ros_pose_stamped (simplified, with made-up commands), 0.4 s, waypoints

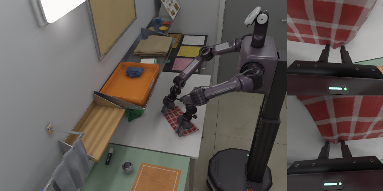R 636 6 17, 41 28 -87, -56 83 0, 30. L 484 207 17, 37 34 -87, -68 73 0, 30. Base. Camera 258 1483 1324, 27 -76 -59, -96 -28 -8
right_pose: {position: {x: 0.6360, y: 0.0065, z: 0.0172}, orientation: {x: -0.282, y: 0.924, z: 0.075, w: 0.246}}
right_gripper: {position: 0.0303}
left_pose: {position: {x: 0.4836, y: 0.2075, z: 0.0168}, orientation: {x: -0.355, y: 0.899, z: 0.093, w: 0.241}}
left_gripper: {position: 0.0302}
base: {forward: 0.0000, left: 0.0000, turn_left: 0.000}

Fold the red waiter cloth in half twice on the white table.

right_pose: {position: {x: 0.6351, y: 0.0077, z: 0.0152}, orientation: {x: -0.282, y: 0.924, z: 0.074, w: 0.249}}
right_gripper: {position: 0.0224}
left_pose: {position: {x: 0.4846, y: 0.2063, z: 0.0140}, orientation: {x: -0.353, y: 0.899, z: 0.097, w: 0.240}}
left_gripper: {position: 0.0232}
